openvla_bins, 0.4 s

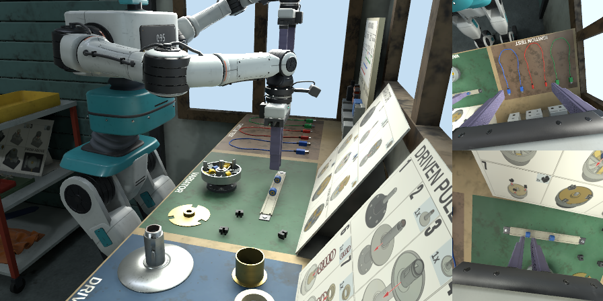R 130 34 940, 0 94 34, -29 33 -90, 17. L 205 -307 1223, 0 94 35, 33 -33 89, 128. Base. Camera 1217, 0 -94 -35

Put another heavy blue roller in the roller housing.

127 141 134 128 128 128 50 128 128 128 128 128 128 255 128 128 128
